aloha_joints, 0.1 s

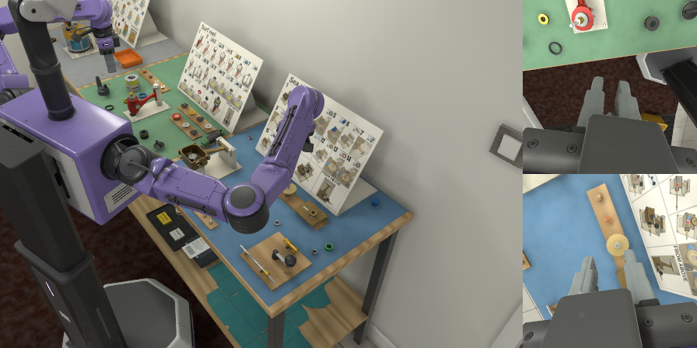R joints 128 90 67 103 -36 -111 -9, 455 -430 213, 16 29 -94, 87 -50 -1, 34. L joints 155 60 39 112 -26 -108 36, 436 298 257, 0 0 -100, -60 -80 0, 17. Torso joints 720. Base. Camera -447 -950 1043, 61 42 -67, 57 -82 0
[2.714, 1.041, 0.684, 1.962, -0.453, -1.889, 0.631, 0.19, 2.226, 1.566, 1.172, 1.790, -0.632, -1.932, -0.157, 0.36, 0.720, 0.000, 0.000, 0.000]

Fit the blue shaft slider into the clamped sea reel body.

[2.713, 1.040, 0.684, 1.962, -0.453, -1.890, 0.631, 0.19, 2.229, 1.659, 1.156, 1.659, -0.706, -1.839, -0.219, 0.36, 0.720, 0.000, 0.000, 0.000]
